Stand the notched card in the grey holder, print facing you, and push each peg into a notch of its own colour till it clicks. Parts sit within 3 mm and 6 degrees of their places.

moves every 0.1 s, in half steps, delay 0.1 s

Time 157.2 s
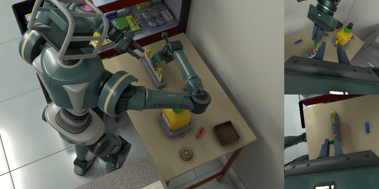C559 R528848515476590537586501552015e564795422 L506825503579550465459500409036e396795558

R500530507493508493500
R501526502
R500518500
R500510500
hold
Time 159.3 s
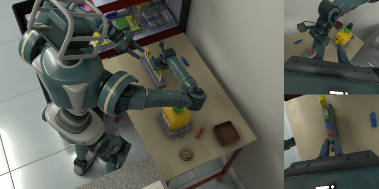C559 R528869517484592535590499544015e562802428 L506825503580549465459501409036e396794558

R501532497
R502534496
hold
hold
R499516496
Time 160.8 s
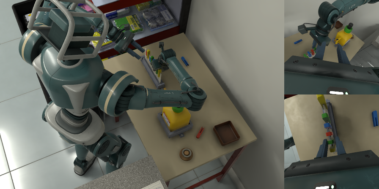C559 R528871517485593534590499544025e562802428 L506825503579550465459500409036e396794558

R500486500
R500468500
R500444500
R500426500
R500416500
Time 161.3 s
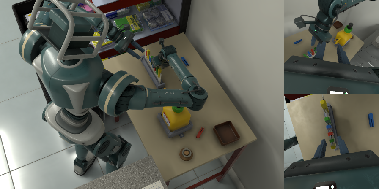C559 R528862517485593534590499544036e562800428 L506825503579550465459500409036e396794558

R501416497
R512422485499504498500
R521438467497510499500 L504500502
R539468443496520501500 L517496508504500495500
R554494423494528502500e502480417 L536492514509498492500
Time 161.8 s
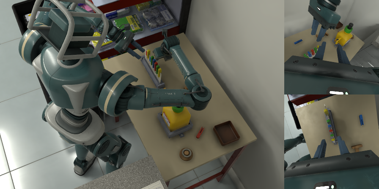C559 R531842512487593534592498539036e564791423 L507825504580549465459501409036e397794558

R561510411494532502500e496482401 L564488527513496487500
R560514409494532502500e489486401 L584484540518494481500
R560516409493530500500e483486403 L594480543520492477500
R560514409493530500500 L591478542519492478500
R560514409493530500500 L571484534515494483500
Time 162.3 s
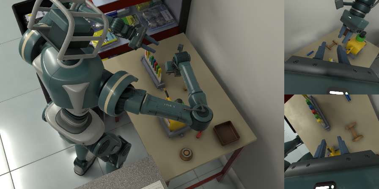C559 R548844488496595532599501511036e563787398 L526821513588540475465520408036e408796556

R560514409493532500500 L547490524511496488500
R560514409493532500500 L525494512
R560514409496532501500 L508498504501498497500
R560514409496532501500
R561512408493532500500
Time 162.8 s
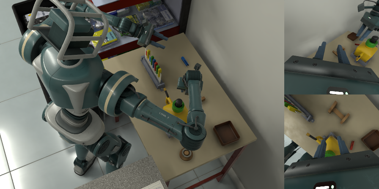C559 R564848463503596527598502481036e553782376 L535819517592535480469528409036e415799554

R560512409493530500500
R561514411493530500500e466488460
R557520413494530502500e468492464
R551528425496526501500
R533544449497518499500
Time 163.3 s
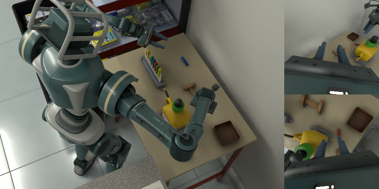C559 R580853440509598520589501454036e543777364 L535819517592535480470528409036e415799554

R517558474497510499500
R507564493
R502566499
R500568500
R500568500
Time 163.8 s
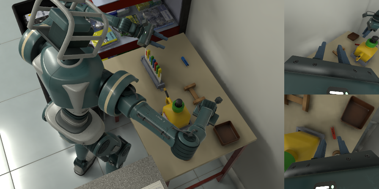C559 R583869434510598518586500449036e545778366 L535819517592535480470528409036e414799554

R500566500
R500560500
R500546500
R500528500
R500512500
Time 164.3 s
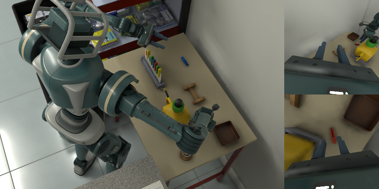C559 R583884434510598518586500449036e551781372 L535819517592535480470528409036e414799554

R500502500
R500500500
hold
R500502500
R502512503
R505526504
R507544507500498500500
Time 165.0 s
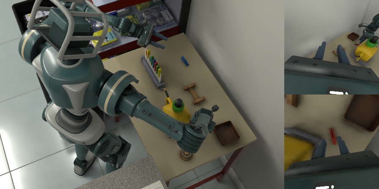C559 R583887435510598518586500449036e552782374 L535819517592535480470528409036e415799554

R508554509
R506548508
R504536507
R502524503
R502514503
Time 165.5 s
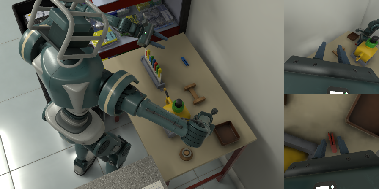C559 R585899437510598518587500450036e556788381 L535819517592535480470528409036e415799554

hold
R500502500
hold
R500500500500500500464
hold
hold
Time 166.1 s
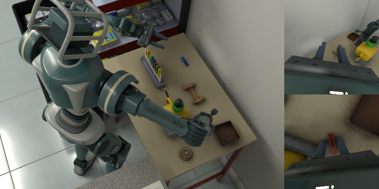C559 R585900437510598518587500450031e556789383 L535819517592535480470528409036e414799554

hold
hold
hold
R500494500
R500480500
R500458500
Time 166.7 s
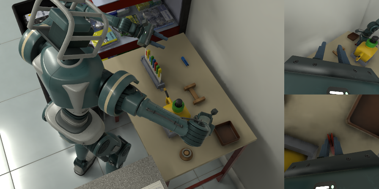C559 R585899437510598518587500450015e556789382 L535819517592535480470528409036e414799554

R500436500500498500500
R500422500
R500416500
R498416504499502503500e475480463
R495418511501504504500e479488468
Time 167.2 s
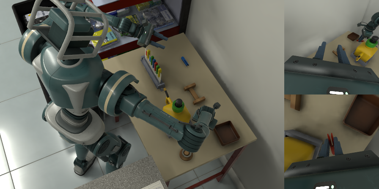C559 R585882437511598518587500451015e552782374 L535819517592535480470528409036e414799554

R486428526499510510500e490496485
R477440544500520517500
R472454559499526520500
R470464566498528523500
R468466567500528524500
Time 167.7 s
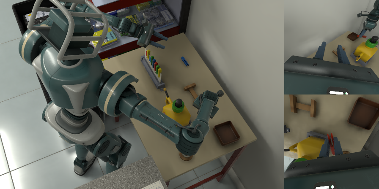C559 R581864446502599517579509439015e551781372 L535819517592535480470528409036e415799554

R468466567500530524500
R469466569498530523500
R469468569498528523500
R469466569500528524500
R468466567501530523500
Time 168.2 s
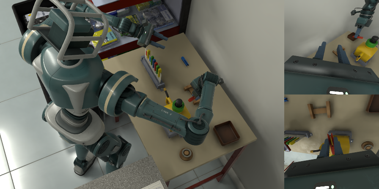C559 R572855464486597517556522420015e557784384 L535819517592535480470528409036e415799554

R469466569501530523500
R469466569500528524500
R471464568498528523500
R469464569498530523500e514494546
R470464571500530524500e511496545
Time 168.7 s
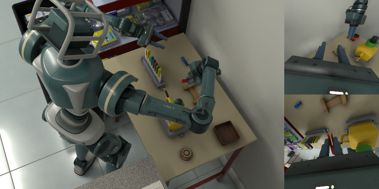C559 R564845482471593523526531408015e562787396 L535819517592535480470528409036e415799554

R472464569501530523500
R471466568500528524500
R470464571500528524500
R470464571498530523500
R471464568500530522500
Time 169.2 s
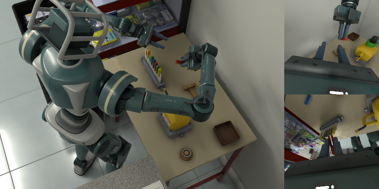C559 R556836501459585532493532406015e565786409 L535819517592535480470528409036e415799554

R476470557501524519500
R485478542500516514500
R492486524500510507500
R497494509
hold
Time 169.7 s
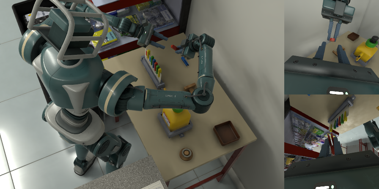C559 R550829515454579540470529409015e565787417 L535819517592535480470528409036e415799554

R500500500500500500500
hold
L509502499502500499491
L525504495503500501500
L539508490502500503500
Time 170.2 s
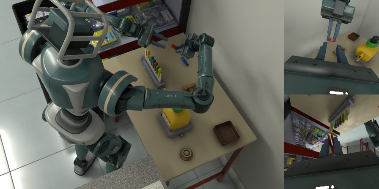C559 R550829515454579540470529409015e565786417 L537819517592535480470529409027e415800554

L544510490502500503500
L538512492e539492486
L527510494
L515504497
hold
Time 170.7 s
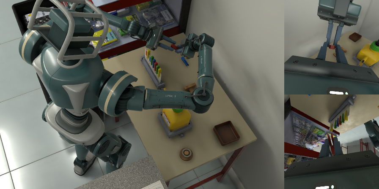C559 R550829515454579540470529409015e565787417 L546821514591536481469529410027e425798550

L500502500
L500502500500500500473
L500500500
hold
hold
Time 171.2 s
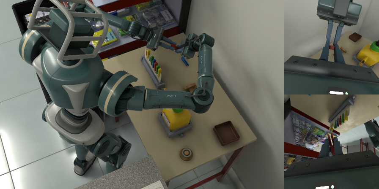C559 R550829515454579540470529409015e565787417 L546822514591536481469529410016e426798550

R500502500500500500510
hold
hold
hold
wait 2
R502496499500500500511 L498500501
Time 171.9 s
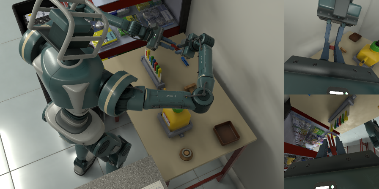C559 R550829515454579540470529409025e565787417 L546822514591536481469529410015e426798550

R507486493 L491492501
R515474487 L484484501
R525456476 L476484507502504503500
R532446472 L472494509503508508500
R528454477 L472510516504512514500
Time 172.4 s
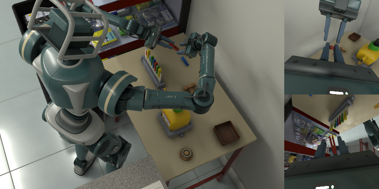C559 R553823512454579540470529409036e565785415 L543819515591537480468530410015e423796552

R518468483 L474524522507514517500e492424510
R512480489 L475530534508514519500e494446506
L471536536508518523500e491494504
R500498500 L469540536510520525500
L466542535509524528500
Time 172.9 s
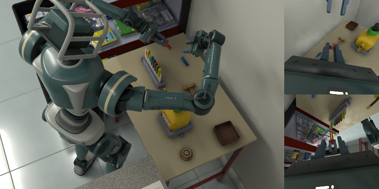C559 R558815508454579540470529409036e565782413 L536825522580553472452528417015e420783554

L464544536509524528500
L464542536509524528500
L464542539512524528500
L464540539512522528500
L462540540511522527500
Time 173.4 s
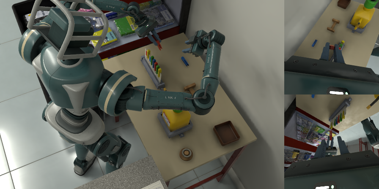C559 R558815508454579540470529409036e565782413 L526836532557573462429520432015e420788554

L463542542511524527500
L463542542512524528500
L464538539511520527500
L469534536508518523500
L478534524506512516500
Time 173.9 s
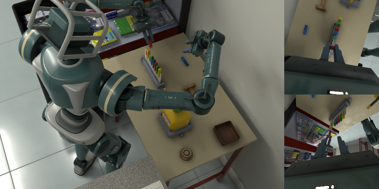C559 R558815508454579540470529409036e565782413 L516847542529587460413506450015e427789551

L489532512504508509500
L496526505
L498518501
hold
L500502500
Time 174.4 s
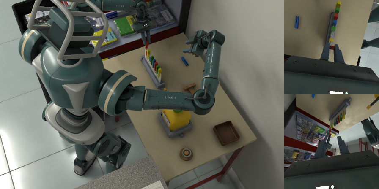C559 R558815508454579540470529409036e565782413 L513854546518590461410500456015e432791548

hold
hold
L503502501
L504506502497500499500
L503514501
L500522500
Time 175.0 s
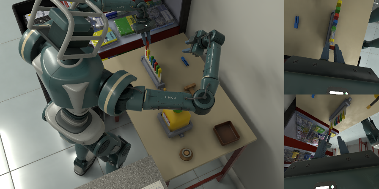C559 R558815508454579540470529409036e565782413 L514856546519590460410499456015e432792547

L499532498
L499540498
L500540500
L500536500502500499500
L498530501
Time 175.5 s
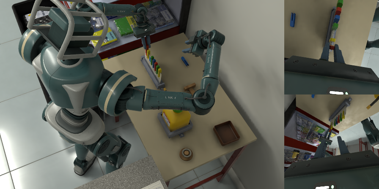C559 R558815508454579540470529409036e565782413 L514864546519590460410500456015e434797546

L498528501
L497532502
L497530502
L498526501
L499524498
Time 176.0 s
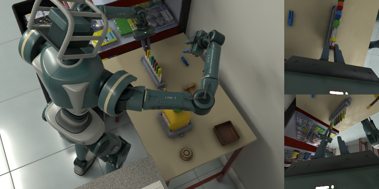C559 R558815508454579540470529409036e565782413 L513869546520589460410500456015e434800544

L499522498
L497524499
hold
L497522499
L497512499
L497502499
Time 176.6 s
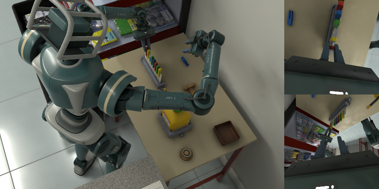C559 R558815508454579541470529409036e565782413 L514869546520590460410500456015e435800544

L497500499
hold
hold
hold
L500500500500500500510
hold
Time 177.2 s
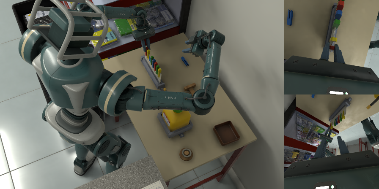C559 R558815508454579540470529409036e565782413 L513869546520590461410500456015e434800544

hold
L500500500
L500498500498500501511
L500486500
L499472498500500500500
